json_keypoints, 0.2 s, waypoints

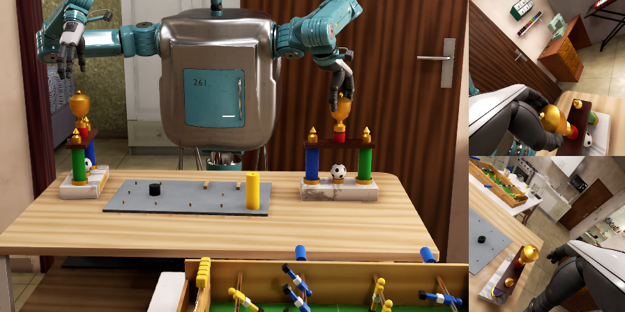R 462 -328 317, 0 0 -100, 100 0 0, 96, tips 15 -12 123, 21 106 124, 4 106 125. L 489 412 250, 0 0 -100, 92 -39 0, 48, tips 15 -15 125, 24 -79 126, 6 -78 125. Base. Camera 2275 473 617, -94 -18 -27, -19 98 -1
{"right": {"points": [462.1, -328.5, 436.9, 404.2, -328.5, 316.9, 520.2, -328.4, 316.9], "thumb": [15.0, -12.0, 123.1], "index": [21.2, 105.6, 124.3], "middle": [4.0, 106.3, 125.3]}, "left": {"points": [489.9, 412.6, 370.4, 520.8, 399.1, 250.3, 458.2, 425.6, 250.5], "thumb": [15.0, -15.3, 124.6], "index": [23.7, -78.7, 125.5], "middle": [5.9, -77.8, 125.4]}, "base": [0.0, 0.0, 0.000]}

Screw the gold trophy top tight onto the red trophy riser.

{"right": {"points": [462.1, -328.7, 436.7, 404.1, -328.7, 316.7, 520.1, -328.6, 316.7]}, "left": {"points": [490.1, 412.5, 370.5, 509.7, 395.2, 250.4, 469.5, 429.5, 250.6], "thumb": [16.6, -31.4, 121.6], "index": [23.0, -69.0, 124.6], "middle": [6.5, -68.5, 123.5]}}
